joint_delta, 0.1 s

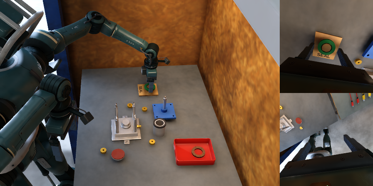R joints 132 53 -96 126 -53 98 -106, 299 -187 365, 0 0 -100, 0 -100 0, 110. L joints 85 68 -111 73 -84 66 -161, 453 513 38, -1 0 -100, 27 -96 0, 78. Torso joints 451. Base. Camera 610 -768 1105, -12 74 -66, 98 17 2

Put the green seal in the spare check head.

R504498503494506505498500 L503498489499504492500500 T496 B500500500
